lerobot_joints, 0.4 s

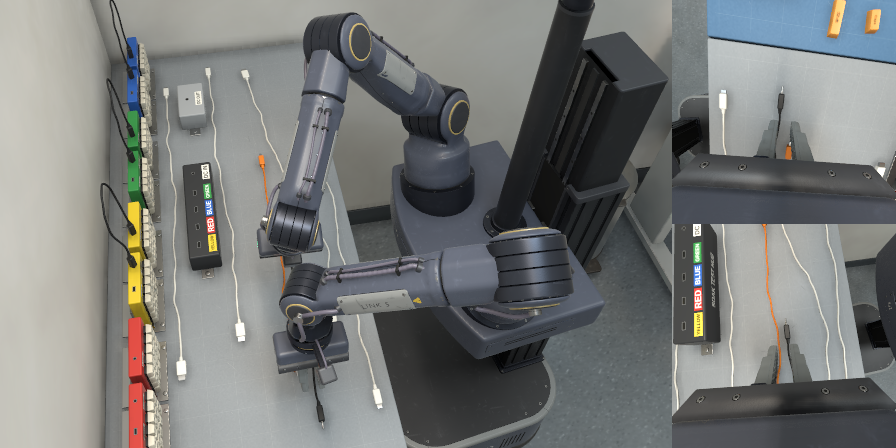R joints -29 49 14 86 -41 88 -21, 425 -29 78, -5 -46 -89, -99 16 -2, 17. L joints 16 27 27 102 -45 65 -63, 460 241 76, 3 14 -99, 99 -10 2, 17. Torso joints 440. Base. Camera 581 710 1123, -20 -58 -79, -95 32 0
{"right_j1.pos": -29.3, "right_j2.pos": 49.2, "right_j3.pos": 13.6, "right_j4.pos": 85.8, "right_j5.pos": -41.2, "right_j6.pos": 87.6, "right_j7.pos": -20.7, "right_grip.pos": 15, "left_j1.pos": 15.7, "left_j2.pos": 27.0, "left_j3.pos": 27.4, "left_j4.pos": 101.6, "left_j5.pos": -44.9, "left_j6.pos": 65.4, "left_j7.pos": -62.9, "left_grip.pos": 15, "t1.pos": 439.5, "forward.pos": 0.0, "left.pos": 0.0, "turn_left.pos": 0.0}

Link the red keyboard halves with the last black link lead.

{"right_j1.pos": -30.2, "right_j2.pos": 51.2, "right_j3.pos": 13.5, "right_j4.pos": 85.6, "right_j5.pos": -41.3, "right_j6.pos": 89.0, "right_j7.pos": -21.1, "right_grip.pos": 15, "left_j1.pos": 15.8, "left_j2.pos": 27.3, "left_j3.pos": 26.6, "left_j4.pos": 102.9, "left_j5.pos": -46.7, "left_j6.pos": 65.4, "left_j7.pos": -63.8, "left_grip.pos": 15, "t1.pos": 439.6, "forward.pos": -0.1, "left.pos": -0.2, "turn_left.pos": 0.0}
